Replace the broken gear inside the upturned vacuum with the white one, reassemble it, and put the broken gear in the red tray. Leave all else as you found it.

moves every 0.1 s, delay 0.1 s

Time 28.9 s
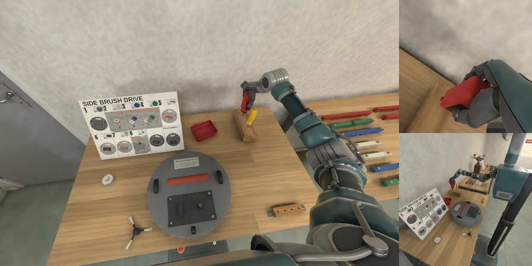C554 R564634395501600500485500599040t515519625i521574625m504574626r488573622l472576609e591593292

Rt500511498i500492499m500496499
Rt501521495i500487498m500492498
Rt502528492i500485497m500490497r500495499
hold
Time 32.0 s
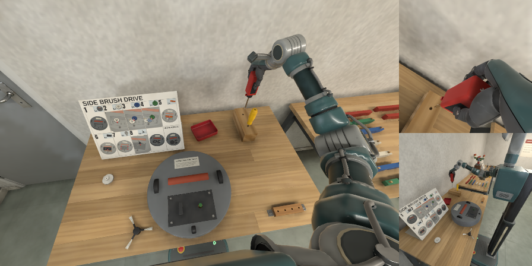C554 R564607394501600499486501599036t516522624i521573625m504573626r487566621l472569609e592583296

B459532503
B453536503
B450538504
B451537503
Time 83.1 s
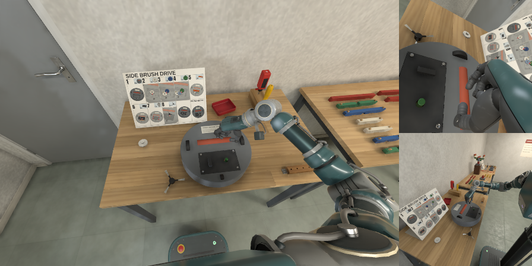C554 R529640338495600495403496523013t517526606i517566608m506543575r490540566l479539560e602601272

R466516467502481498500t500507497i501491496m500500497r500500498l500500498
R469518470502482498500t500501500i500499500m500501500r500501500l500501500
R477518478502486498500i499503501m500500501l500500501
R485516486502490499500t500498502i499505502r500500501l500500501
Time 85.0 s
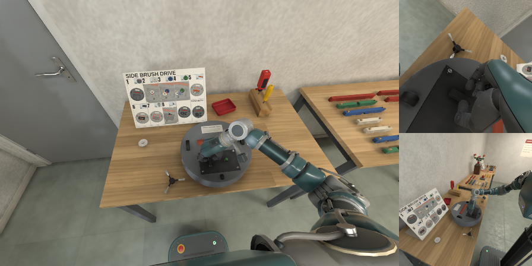C554 R514656324500600499401500489010t517529607i517565608m506543574r490540566l479539560e594609273

R499507499
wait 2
Rt500503500i500497500
Rt500505500i501495500
hold
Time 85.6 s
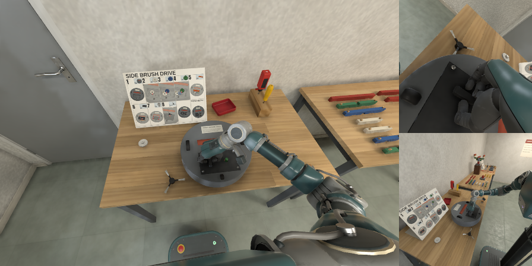C554 R514659324500600499401500489010t517529607i518565608m506543574r490540566l479539560e593610272

Ri501495500
Rt500497500i500495500
Ri500497500
Rt500502498i500498498m500500499r500500499l500500499
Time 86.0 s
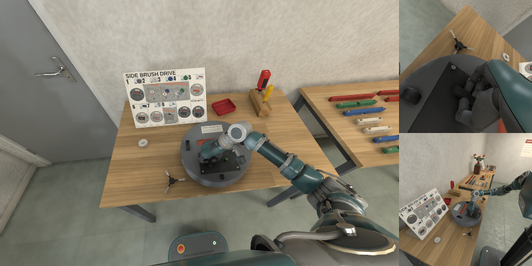C554 R514659324500600499401500489004t517532607i518559608m506543574r490540566l479539560e593610272

Rt501507497i501495497m500500497r500500497l501500497
Rt501510495i502493495
Rt501508497m500500497r500500497
Rt501509496i502491495m500500497r500500497l501500497
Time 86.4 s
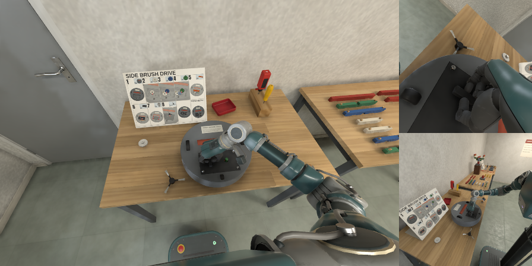C554 R514659324500600499401500489003t518533606i519558607m506543572r490540564l479539557e593610272

Rm500500497
Rm500500497r500500497
Rm500500497r500500497l500500498
hold
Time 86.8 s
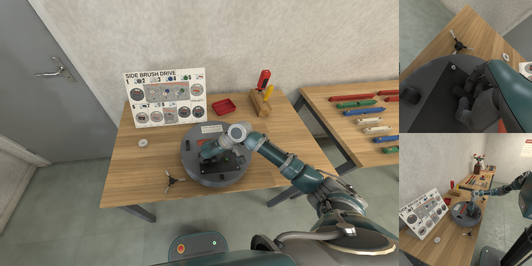C554 R514659324500600499401500489002t518533606i520558607m506543568r490540561l479539555e593610272

Rm500500497r500501497l500501498
R499498499
R500497499
R500495499m500501498r499501499l500501499
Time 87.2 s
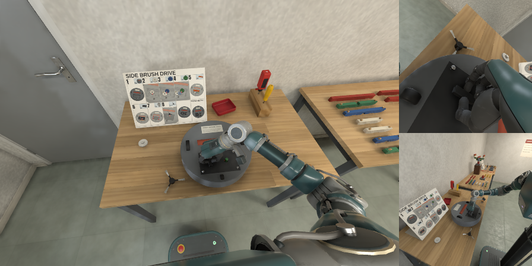C554 R514659324500600499401500489002t518533606i520558608m506543565r491540557l479540552e593610272

R499494499
R499494499
R499494499m500501499r500502499l500501499
hold
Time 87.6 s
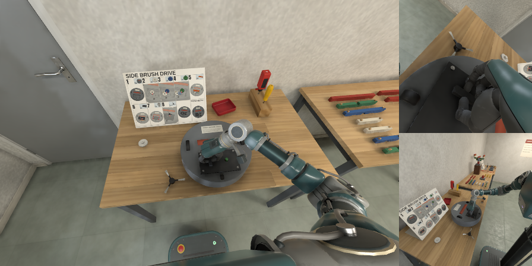C554 R514657324500600499401500489003t518533606i520558608m506544563r490541557l479541552e593609272

hold
R500499499
hold
R499498499
R499491499
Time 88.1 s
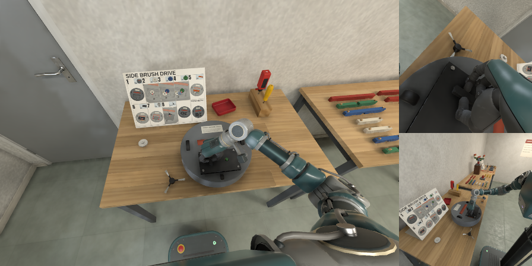C554 R514656324500600499401500489003t518533606i520558608m506545562r490543556l478542551e594609272

R500484499
R506483499
R514487498
R529491498
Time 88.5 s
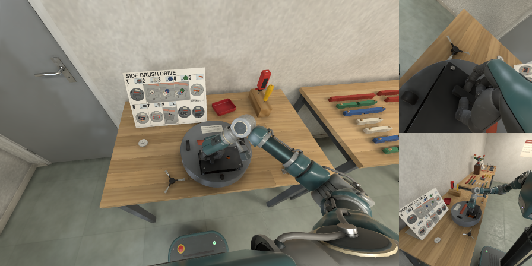C554 R516651324500600499401500489003t518533606i520558608m506545562r490543556l478542551e595607273

R543493498
R551496498
R553498498
R553499498
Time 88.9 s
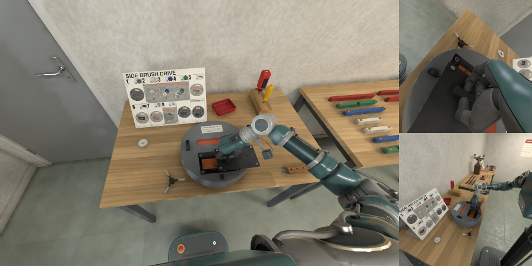C554 R535648323500600499401500489003t518533606i520558608m506545562r490543556l478542551e605599267

R553500498
R553500497
R554500498
R553501498
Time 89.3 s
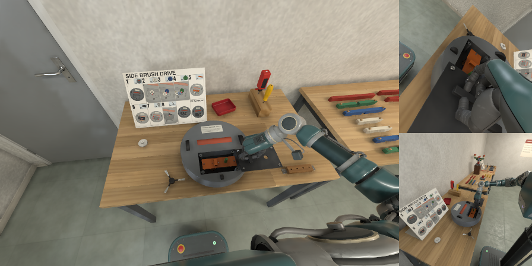C554 R558648323500600499401500489003t518533606i520558608m506545562r490543556l478542551e615588258

R552503498
R551509498501500499500e508483492
R550516498e504491495
R549521497e500501498
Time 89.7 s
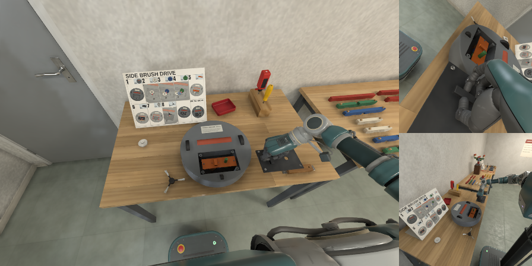C554 R580651322500600500401500489003t518533606i520558608m506545562r490543556l478542551e620579254

R548523497e497509500
R547524498e494515502
R546524498e492517507
R538522498
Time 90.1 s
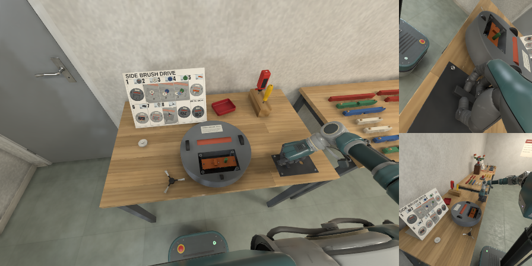C554 R601662321500600500401500489003t518533606i520558608m506545562r490543556l478542551e619581253

R528519498
R515516499
R505513499
R500509499
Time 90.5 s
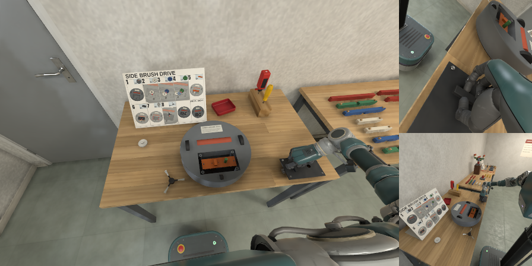C554 R612670321499600500401499489003t518533606i520558607m506545562r490543556l478542551e615588257

R499505499
hold
hold
R499499499
hold
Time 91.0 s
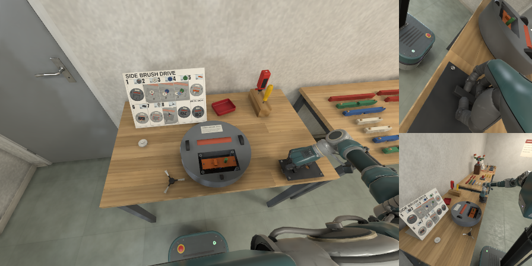C554 R612672321500600500401500489003t518533606i520558608m506545562r490543556l478542551e614590258

hold
Rt500505498i500494498
Rt500501500i500499500
Rt500499500i500501500
Rt500498500i500502500
Rt500497499i500502499
Rt500497500i500503500
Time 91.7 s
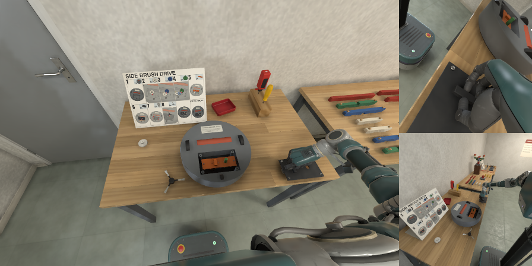C554 R612672321500600500401500489005t518532607i520559608m506545562r490543556l478542551e614590258

Rt500497500i500504500
Ri499504500m500499505r500499502l500499501
Rt499499500m500499506r500498506l501498505
Rt499500500i498501500m500500506r500499505l500498504
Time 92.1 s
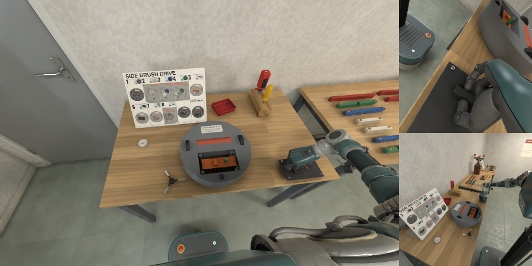C554 R612672321500600500401500489010t518529606i519564608m506545563r490543556l478542551e614590258

R499496498m500500506r500499503
R499490498m500500505r500498504l501498503
R495483499m500499505
R485477499500499501500m500500502
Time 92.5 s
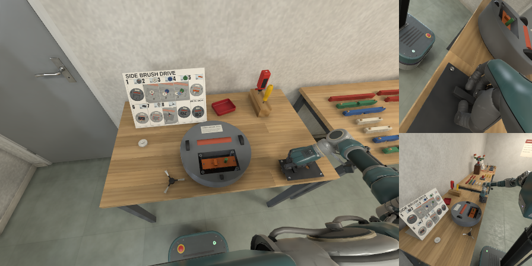C554 R612671321500600500401500489011t517529606i518565608m506544572r490540562l478539555e615589257

R472475500m500500501r500500502l500500501
R458478501
R449481501499500501500m500500501r500501501l500501501e504492498
R446482502499499502500r500501501e501497502
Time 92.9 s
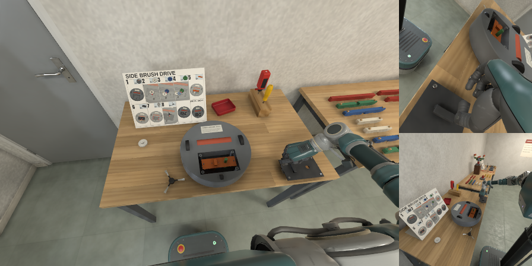C554 R601661322500600500401500488011t517529606i518565608m506544574r490539565l479538558e618583254

R445482502499499502500l500501501
R445483502
R445485502499499502500l500500501
R444490502
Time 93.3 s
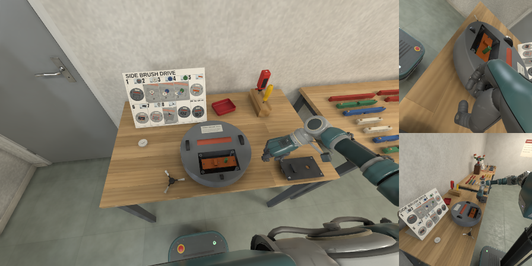C554 R578654323499600498401498487010t517529606i518565608m506544574r490540566l479539559e618583255

R444494503499499502500
R444497502
R443499502
R443499502500499501500
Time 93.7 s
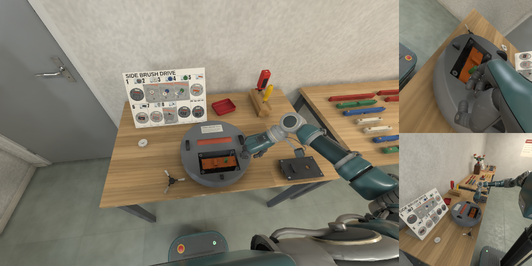C554 R555651325497600496401496486010t517529606i518565608m506544574r490540566l479539560e613592261

R443500502499499502500
R444502502499499502500
R451504502
R464508501500500501500
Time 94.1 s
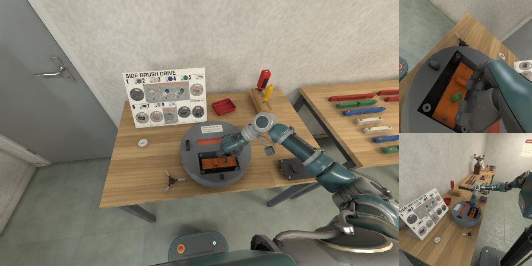C554 R531652326495600495401494485010t517529606i518565608m506544574r490540566l479539560e602602269

R479510500500500501500
R491506499
hold
hold
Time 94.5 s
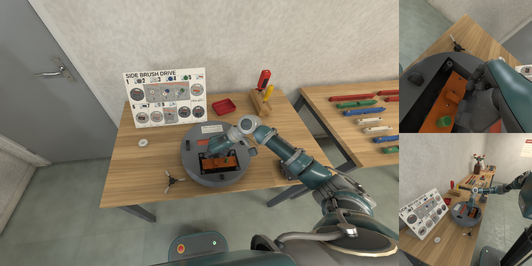C554 R520655327494600495401493484010t517529606i518565608m506544574r490540566l479539560e596607273

R499510499
R498520500
R498521499
R499515499
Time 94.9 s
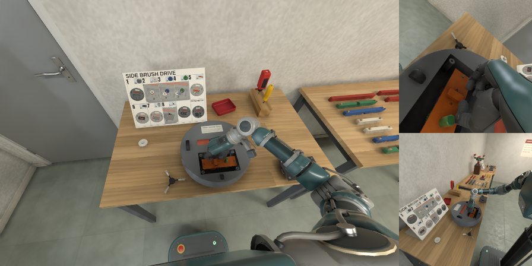C554 R520659327494600495402493484010t517529606i518565608m506544574r490540566l479539560e594608272

hold
R500502499
Rt500502500i500497500
Rt500504501i500495500
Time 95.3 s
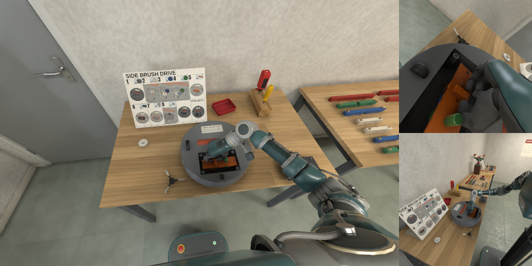C554 R520663327494600495401493484010t517529606i518565608m506544574r490540566l479539560e594610272

Rt500504501i501495500
Ri500498500
Rt500502500i500501500
Rt500499500i500498499
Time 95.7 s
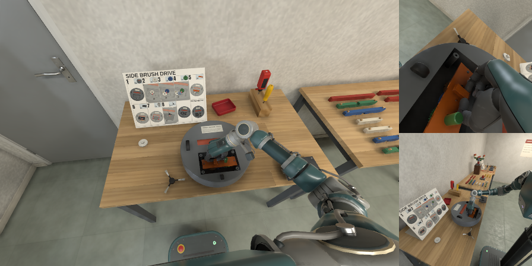C554 R520663327494600495401493484004t517533606i518560608m506544574r490540566l479539560e593610272

Rt501502498i501494497m500500497r500500498l500501498
Rt501506497i502491496r500500497l501500497
R499500498t501507497m500500497l501500497
Rt501508497i502491497m500500497r500500497l501501497
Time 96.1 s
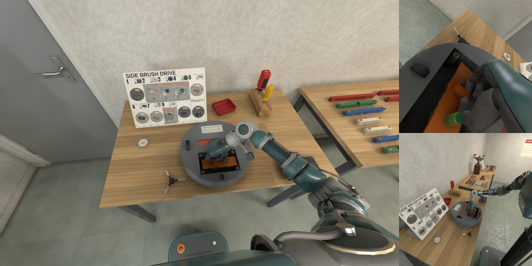C554 R520663327494600495401493484003t518533605i519559607m506544572r490540564l479539557e594610272

Ri501491496m500500497r500500497l501500498
Rm500500497l500500498
Rt501508496m500500497r500500497l500500498
hold
Rm500500497r500500497l500501498
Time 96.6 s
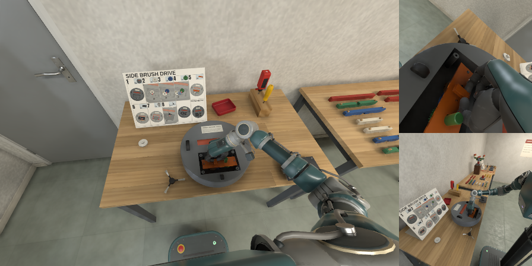C554 R520663327494600495401493484002t517533606i518558608m507544567r491540560l479540554e594610272

hold
R499498498m500500497r499501498l500501498
R499495499
R500488499
R500482499m500501499r500501499l500501499
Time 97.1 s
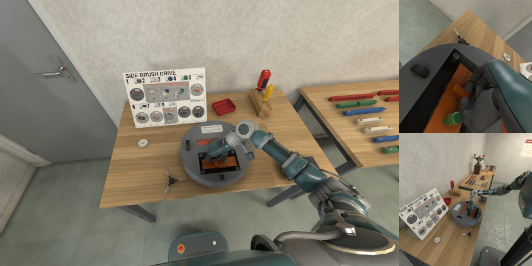C554 R520662327494600495401493484002t517533606i518558608m507544564r490541557l479541551e594609272

R499477502
R498476507
R496483522r500502499
R494492538
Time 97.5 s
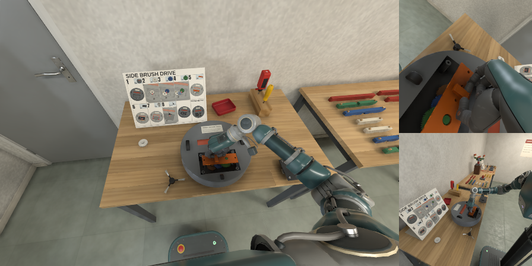C554 R520654328494600495401493484003t518534606i518558608m507545563r490542556l478542551e595607274

R493497547
R493499549
R493500550
R492500550
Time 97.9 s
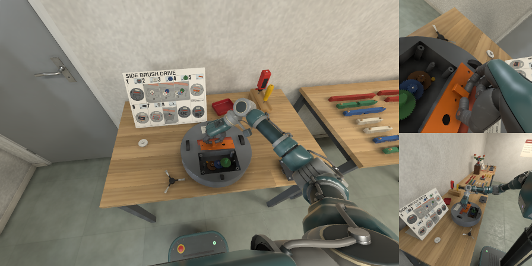C554 R518652347494600494402493484003t518534606i518558608m507545563r490543556l478542550e584606287

R492500547
R493502542
R496507527
R498511511
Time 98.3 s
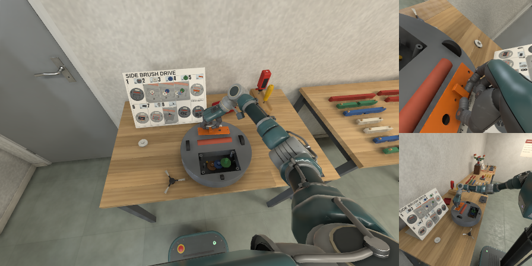C554 R515653367493600494402493484003t518533606i518558608m507545563r490543556l478542550e568600301

R500512502
R500510500
hold
hold
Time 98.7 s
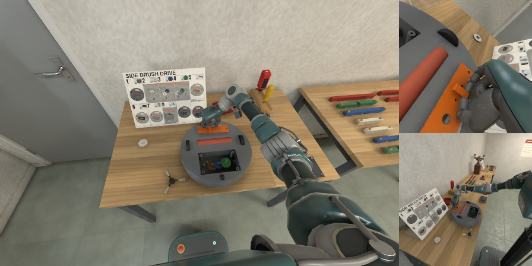C554 R515658371494600495402493484003t518534606i518558608m507545563r490543556l478542550e563599304

R499500498
hold
hold
hold
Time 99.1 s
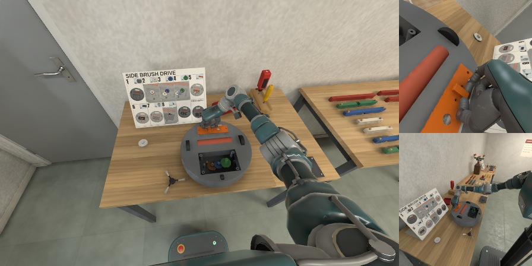C554 R515658371494600495401493484003t518534606i518558608m507545563r490543556l478542550e563600304

Rt500504498i501495498
Rt501500500i500499500
Rt500499500i500501500
Rt500498500i500502500
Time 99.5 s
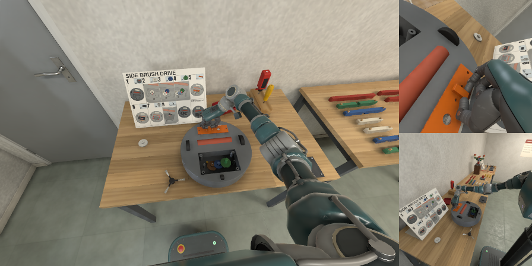C554 R515658371494600495401493484003t518533606i518559608m507545563r490543556l478542550e563600304

Rt500497500i500502500
Rt500497500i500503500
Rt499496500i499505499m500499504r500498504l500499503
Rm500498507
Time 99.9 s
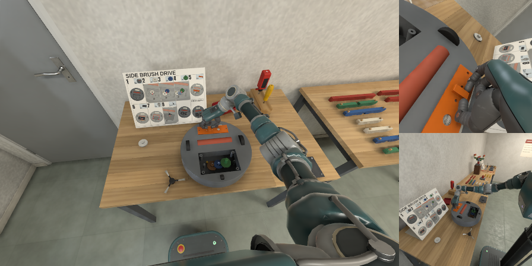C554 R515658371494600495401493484007t518530606i518561608m507545563r490543556l478542550e563600304

Rm500499509r500498507l501498506
Ri500501500r500500504l500499503
R500496499m500501504r500500504
R500491499m500500502l500500502
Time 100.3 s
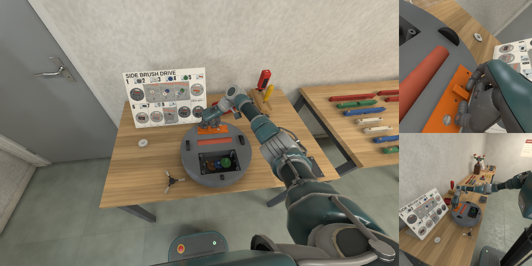C554 R515658371494600495401493484012t517528606i517565608m507543572r490541562l478540556e563600304

R501485495501502500500t500501500m500500502r500500502
R503482489502504500500r500500502
R508485478503507500500l500500502e535508479
R513492466504511499500r500499501
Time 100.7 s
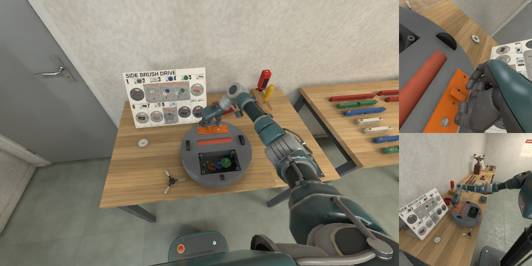C554 R516653369494600496401494487011t517528606i518566608m507543574r490541565l478540558e569601301

R516498457505515499500r500499501
R517499454506516500500l501499501
R516499454506516500500
R516500454505516500500
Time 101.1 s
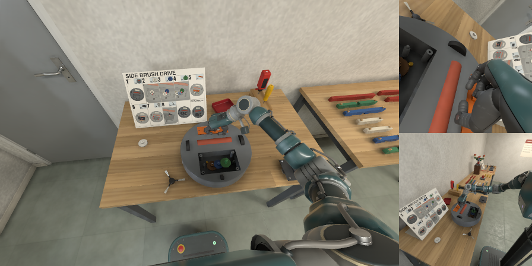C554 R522651353496600505400495506011t517529606i518566608m507543574r490540566l478539559e589605283

R516501454505516500500
R516501455506516500500
R513501461505513499500
R509502470503510499500
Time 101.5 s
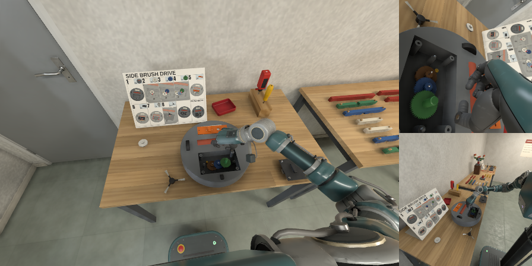C554 R530652335499599515405494530011t517529606i518566608m507543574r490540566l479539560e606601261

R505502482502506500500
hold
R500500498
hold
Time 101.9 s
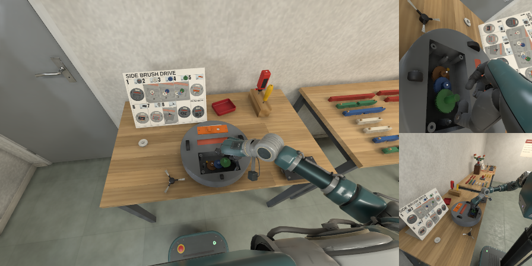C554 R533652327501598518408493539011t517529606i518566608m507543574r490540566l479539560e612597253

hold
R499508498
R500515498
R499517498
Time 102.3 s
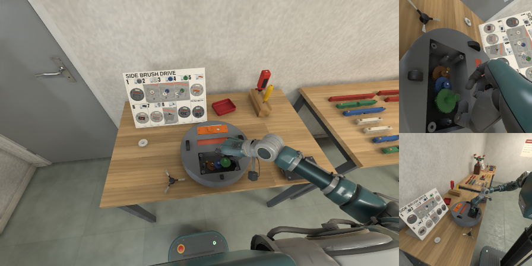C554 R533653327501598518408493539011t517529606i518566608m507543574r490540566l479539560e611598253

R499515499
R499509499
hold
hold
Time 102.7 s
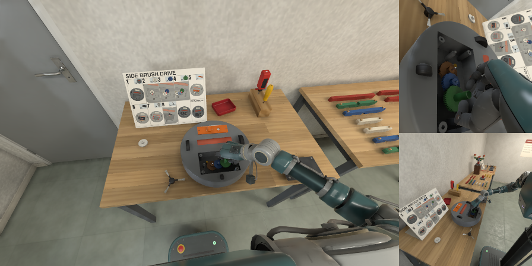C554 R533660326501598518408493539011t517529606i518566608m507543574r490540566l479539560e610600252

Rt500502500i500497500
Rt500505500i500495500
hold
Ri500495500
Ri500495500
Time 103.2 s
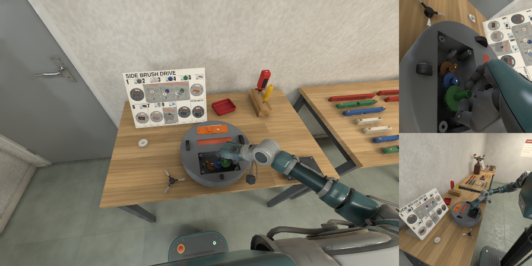C554 R533660326501598518408493539005t517532606i518562608m507543574r490540566l479539560e610600252

Ri500495500
Rt501500499i501498498m500500499r500500499l500500499
Rt501505497i501495496m500500497r500500497l500500498
Rt501509495i502492495l501500497
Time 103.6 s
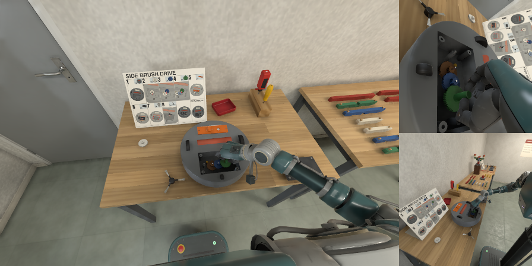C554 R533659326501598518408493539003t517532606i518558608m507543574r490540566l479539560e610600252

Ri501493496m500500497r500500497
Rt501509496i502491496m500500497r500500497l501501497
Rm500500497r500500497
Rm500500497r500500497l500500498
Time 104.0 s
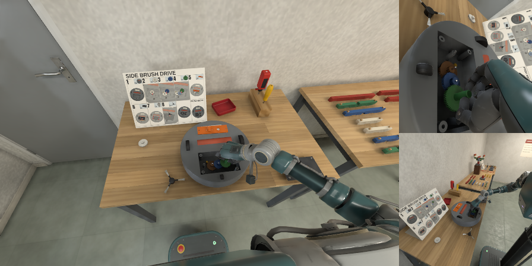C554 R533660326501598518408493539002t518534605i519558607m507543570r490540562l479539556e610600252

Rm500500497r500500497l500500498
hold
R499499499m500500497r500501497l500501498
R499493499t500508496i500492496m500500497l500501498
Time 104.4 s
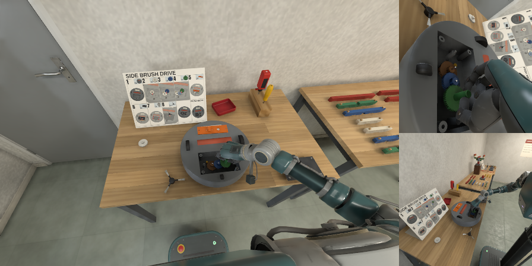C554 R533660326501598518408493539002t518534606i520558607m507543566r491540559l479540553e610600252

R499487499t501507497
R499483499m500501498r499501499l500501499
R499483499t501506497i501493497
R502485500m500501499r499502499l500501499
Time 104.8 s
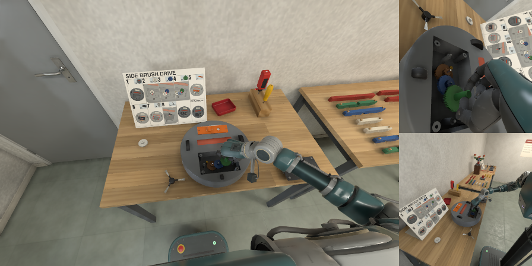C554 R533654326501598518408493539002t518534606i518558607m507544563r490541557l478541551e611598252

R506488502
R517489507
R529490511
R537495514
